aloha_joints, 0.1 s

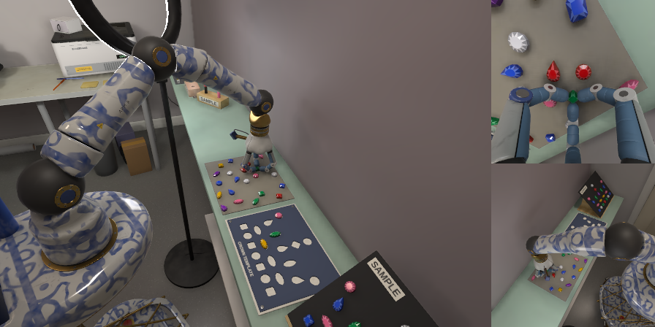R joints -14 53 -27 79 26 55 -12, 615 -26 845, -1 0 -100, 99 -12 -1, 16, tips 0 -16 132, 14 8 132, -14 8 132. Torso joints 523. Base. Camera 43 -568 1467, 55 58 -60, 73 -68 1
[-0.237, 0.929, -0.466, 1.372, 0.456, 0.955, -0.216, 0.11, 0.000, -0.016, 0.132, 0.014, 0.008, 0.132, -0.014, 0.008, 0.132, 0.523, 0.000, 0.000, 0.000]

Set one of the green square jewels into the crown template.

[-0.238, 0.900, -0.474, 1.389, 0.448, 0.967, -0.213, 0.01, 0.000, -0.014, 0.130, 0.010, 0.006, 0.130, -0.010, 0.006, 0.130, 0.523, 0.000, 0.000, 0.000]
